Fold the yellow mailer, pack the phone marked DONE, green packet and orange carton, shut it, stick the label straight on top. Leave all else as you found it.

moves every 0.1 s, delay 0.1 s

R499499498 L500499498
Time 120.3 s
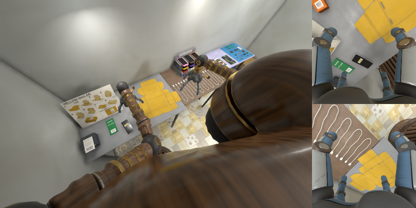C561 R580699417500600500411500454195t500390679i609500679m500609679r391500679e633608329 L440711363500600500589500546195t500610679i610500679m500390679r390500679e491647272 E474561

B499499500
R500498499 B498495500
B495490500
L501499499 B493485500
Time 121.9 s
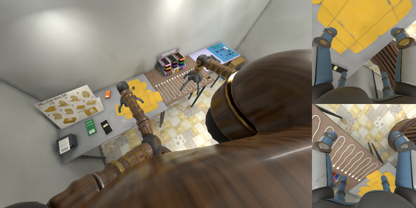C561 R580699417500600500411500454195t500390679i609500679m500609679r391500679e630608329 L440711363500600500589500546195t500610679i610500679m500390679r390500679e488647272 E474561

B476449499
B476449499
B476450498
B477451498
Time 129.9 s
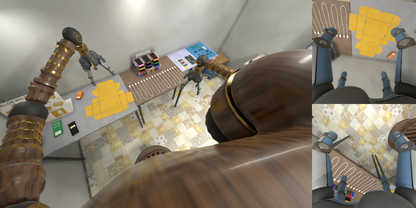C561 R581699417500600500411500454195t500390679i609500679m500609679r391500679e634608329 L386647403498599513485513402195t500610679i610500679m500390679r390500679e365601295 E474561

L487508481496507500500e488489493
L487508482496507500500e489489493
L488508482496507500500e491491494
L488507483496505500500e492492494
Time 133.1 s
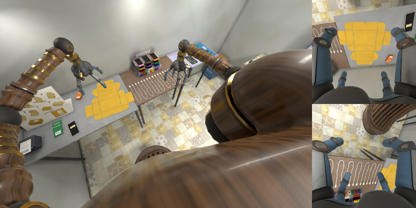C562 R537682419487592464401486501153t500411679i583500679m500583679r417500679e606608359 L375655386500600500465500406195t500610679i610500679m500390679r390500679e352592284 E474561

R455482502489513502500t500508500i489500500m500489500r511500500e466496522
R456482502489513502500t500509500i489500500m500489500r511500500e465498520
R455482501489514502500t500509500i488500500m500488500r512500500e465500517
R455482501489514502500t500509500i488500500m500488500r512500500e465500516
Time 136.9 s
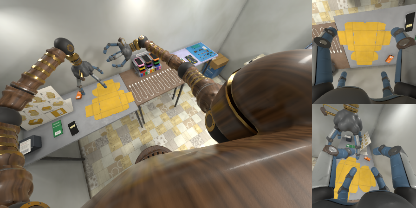C562 R408633425410526465478544587079t500451679i550500679m500549679r450500679e544614374 L376655386500600500465500406195t500610679i610500679m500390679r390500679e353592283 E474561

R500513498e493511501 L501513499e503514504
R501516498e493516501 L501517499e503518504
R501519498e493519501 L500520498e503520504
R501523498e492520500 L500522498e504522504
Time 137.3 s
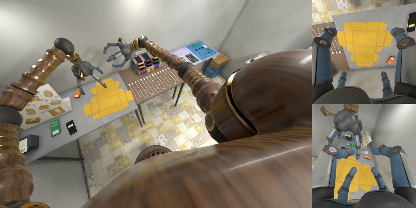C562 R408633426410526465478544587079t500451679i550500679m500549679r450500679e544614374 L376655386500600500465500406195t500610679i610500679m500390679r390500679e353591283 E474561

R500524499e491519500 L501524499e504523504
R500522499e492519501 L501523499e504522505
R501521498e493519501 L500521499e503521504
R501520498e494518501 L500519499e503520504
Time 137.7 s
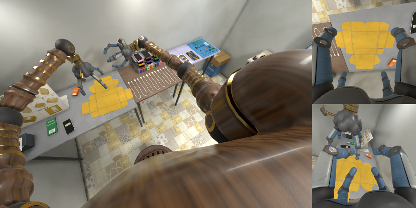C562 R408635426410526465478544587079t500451679i550500679m500549679r450500679e544614374 L376657386500600500465500406195t500610679i610500679m500390679r390500679e353592283 E474561

R501519498e493518501 L501519498e503521504
R501517498e493518501 L501517498e503520504
R501518498e493518501 L500518499e503519504
R501519499e493517501 L500518499e503519505
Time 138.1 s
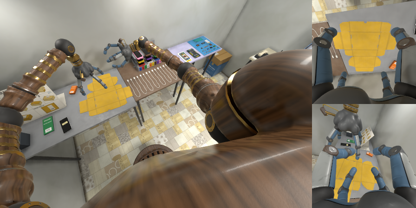C562 R408635425410526465478544587079t500451679i550500679m500549679r450500679e544614374 L376657386500600500465500406195t500610679i610500679m500390679r390500679e353592283 E474561

R500520499e493518501 L501520499e504520504
R500519498e493518501 L501519499e503520504
R501519498e494518501 L501520499e503521504
R501519499e494518501 L500519498e503521504
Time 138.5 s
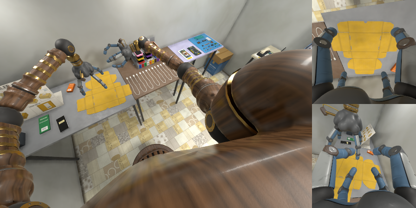C562 R408635425410526465478544587079t500451679i550500679m500549679r450500679e544614374 L376657386500600500465500406195t500610679i610500679m500390679r390500679e353592283 E474561

R501520499e493519501 L500520498e503521504
R501519498e493519501 L500519499e503520504
R501520498e493518501 L501520499e504521504
R501517499e494516501 L501518499e503519504
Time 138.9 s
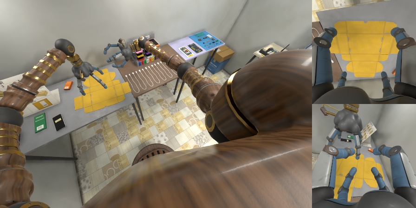C562 R408635426410526464478544587079t500451679i550500679m500549679r450500679e544614374 L376657386500600500465500406195t500610679i610500679m500390679r390500679e353592283 E474561

R500518499e493517501 L501518499e503519504
R500518498e494518501 L500518499e503519504
R501519498e494518501 L500519499e503520504
R501518499e494517501 L500518499e503520504
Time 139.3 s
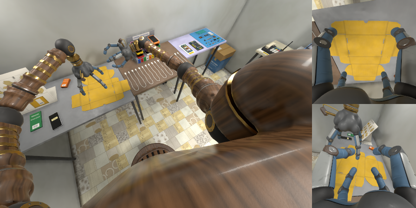C562 R408635426410526465478544587079t500451679i550500679m500549679r450500679e544614374 L376657386500600500465500406195t500610679i610500679m500390679r390500679e353592284 E474561

R501518499e494518501 L501518498e503520504
R500520499e493519501 L501520498e503521504
R500521498e493520501 L500522499e503522504
R501520498e494520501 L500521499e503522504
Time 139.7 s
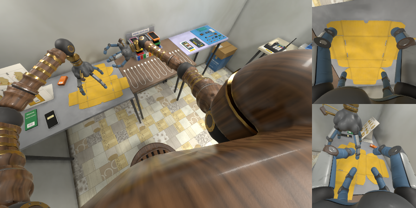C562 R408635426410526465478544587079t500451679i550500679m500549679r450500679e544614374 L376657386500600500465500406195t500610679i610500679m500390679r390500679e353592284 E474561

R501519499e495519501 L501519499e503521504
R501519499e494519501 L501519499e503521504
R501520498e494519501 L501520499e503521504
R500520498e494519501 L500520499e503521504
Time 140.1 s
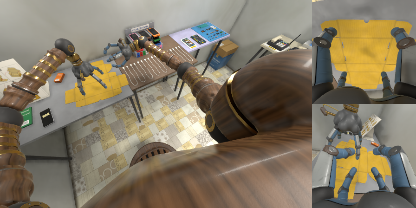C562 R408634426410526465478544587079t500451679i550500679m500549679r450500679e544614374 L376656386500600500465500406195t500610679i610500679m500390679r390500679e353592284 E474561

R500518499e494518501 L500519499e502520504
R500515499e495517502 L500515499e502518504
R501511499e496514502 L501511499e502515504
R501507499e495509501 L501508498e503510504
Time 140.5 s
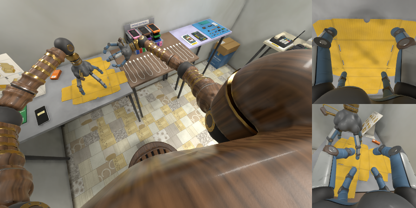C562 R408633426410526465478544587079t500451679i550500679m500549679r450500679e544613374 L376655386500600500465500406195t500610679i610500679m500390679r390500679e353591284 E474561

R501504498 L501504498e503506503
hold
hold
hold
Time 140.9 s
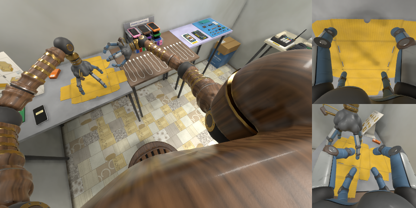C562 R408633426410526465478544587079t500451679i550500679m500549679r450500679e544615375 L376655386500600500465500406195t500610679i610500679m500390679r390500679e353592284 E474561

R500500499 L502515501500501500500
R500501499 L504528503
L504525502500501501500
R501501499 L502515500
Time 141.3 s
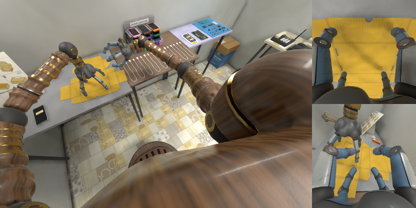C562 R408634426410526465478544587079t500451679i550500679m500549679r450500679e544615374 L377663387500600500464500407195t500610679i610500679m500390679r390500679e354596285 E474561

R501501499 L501510499
R501501499 L501507499
L501506499500500500500
hold
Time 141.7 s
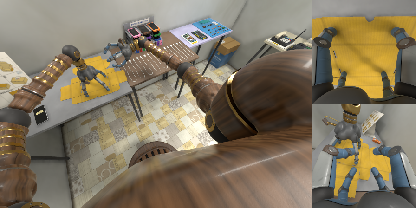C561 R408634426410526465478544587079t500451679i550500679m500549679r450500679e543615375 L377666388500600500463500407195t500610679i610500679m500390679r390500679e355598285 E474561

hold
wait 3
R500499498
Lt500499501i499500501
hold
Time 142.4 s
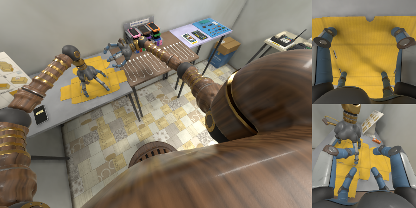C561 R408634426410526465478544587079t500451679i550500679m500549679r450500679e543615375 L377666388500600500463500407195t500610679i610500679m500390679r390500679e355598285 E474561

hold
R500502499 L504505494500499500500i498499500
R500505499 L507505488500498500500t500498500r501499500e497504494
R500505499 L511506482500496500500m500501501r502500501e495506491
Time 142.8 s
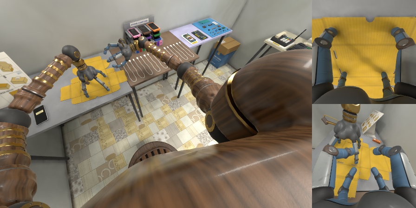C561 R408635426410526465478544587079t500451679i550500679m500549679r450500679e543615374 L377666386500600500464500407195t500610679i609500679m499389678r389500678e355598285 E474561

R501505499 L513505479500495500500m501502501
R501505499 L514505477500495500500
R500505499 L515505476500495500500i500502501m502504502r504502502
R500506498 L515505475500495500500m502505502
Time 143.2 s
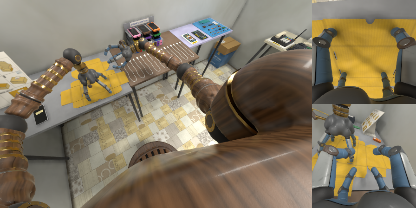C561 R408637426410526465478544587079t500451679i550500679m500549679r450500679e542616374 L383665378500600500471500404195t500609679i609499679m499388678r388498678e352600279 E474561

R500506498 L515505475500496500500
R501505499500501500500 L514505475500497500500m502506501r504503501e496509487
R501505500 L514506476500497500500m501505501
R500506500 L514506476t500500501i499502500m501505501r504503501
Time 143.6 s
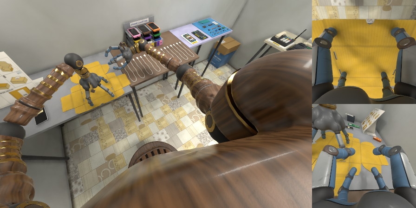C561 R408640426410526465479544587079t500451679i550500679m500549679r450500679e542617373 L388665369500600500476500403195t500610679i610499679m500390679r390499679e350604273 E474561

R500505499 L514505475500499500500
R500505499 L514505475m501504502
R500505499 L513505476t500499500r504501502
R500503498 L508505484m500503502
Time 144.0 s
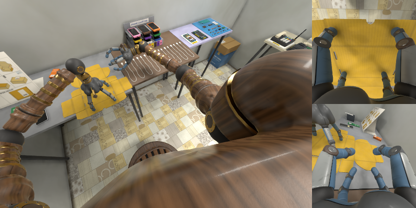C561 R408643426410525465479544587079t500451679i550500679m500549679r450500679e541618373 L394665359500600501478501403195t500610679i610501679m501391679r390500679e348608267 E474561

hold
Lr505502502
hold
L502504497
L503504494e501500501
